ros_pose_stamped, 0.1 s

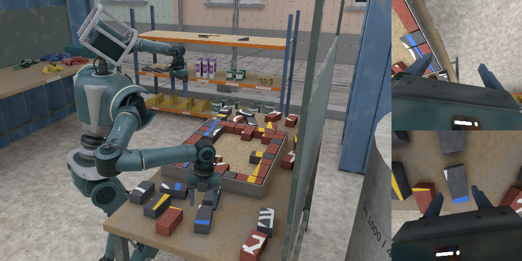R 117 -587 89, -1 1 -100, 71 -71 -1, 68. L 472 112 254, 0 0 -100, 0 100 0, 110. Base. Camera -469 -1368 811, 53 74 -41, 81 -58 0
right_pose: {position: {x: 0.1169, y: -0.5868, z: 0.0888}, orientation: {x: -0.924, y: -0.383, z: 0.000, w: 0.006}}
right_gripper: {position: 0.0678}
left_pose: {position: {x: 0.4725, y: 0.1116, z: 0.2542}, orientation: {x: 0.000, y: -1.000, z: 0.000, w: 0.000}}
left_gripper: {position: 0.1100}
base: {forward: 0.0000, left: 0.0000, turn_left: 0.000}

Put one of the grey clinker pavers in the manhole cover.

right_pose: {position: {x: 0.1168, y: -0.5882, z: 0.0838}, orientation: {x: -0.924, y: -0.383, z: 0.000, w: 0.006}}
base: {forward: -0.0002, left: 0.0002, turn_left: 0.000}
